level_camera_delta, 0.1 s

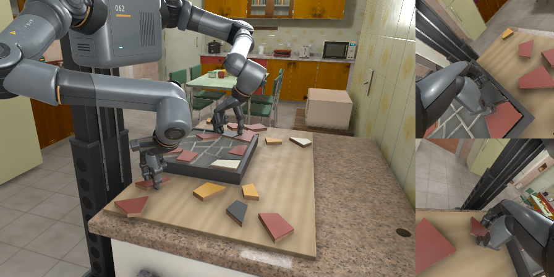R -139 385 685, -1 100 2, -52 -2 85, 26, tips 17 23 124, 25 66 125, 6 64 125, -13 40 67. L 83 347 977, 12 99 -2, 84 -11 -53, 60, tips 16 -9 124, 27 -85 125, 6 -85 125, -13 -42 62. Base. Camera 414, 1 36 93, 100 -2 0

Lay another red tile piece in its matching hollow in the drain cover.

R500500500500500500483t501516497i499492498m500496498r500500498 L500500500500500500501t500500500i501500500m500500500r500501503 B500500500
